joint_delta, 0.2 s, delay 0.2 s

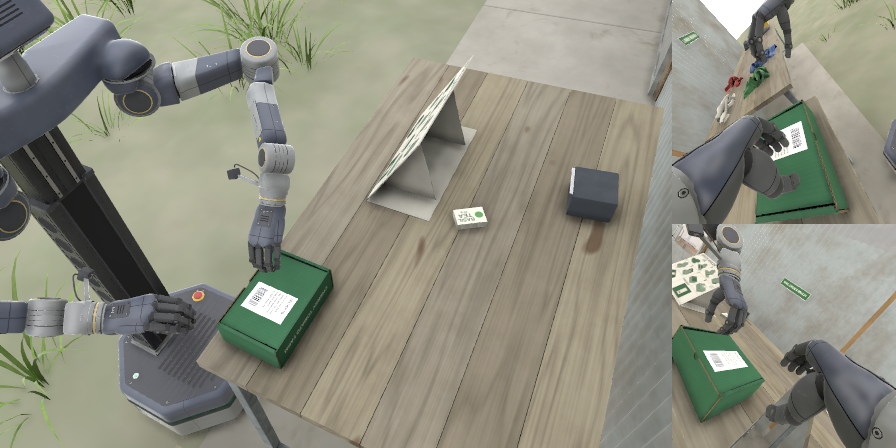R joints 84 95 -124 125 -67 -16 144, 437 -182 1022, 48 32 -82, 68 46 57, 62, tips 15 8 125, 21 85 125, 4 85 125, -13 86 122, -27 88 109. L joints 42 87 -102 90 -65 45 135, 481 68 965, 2 -6 -100, -19 98 -6, 42, tips 15 -18 125, 21 -75 125, 4 -76 125, -13 -76 121, -27 -78 109. Torso joints 618. Base. Camera 1035 -457 1922, -36 54 -76, 88 46 -9

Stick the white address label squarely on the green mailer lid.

R499501499499501499499501t500499500i500500500m500500500r500500500l500499500 L686497542547567562400501t500500500i500500500m500500500r500500500l500500500 B500500500
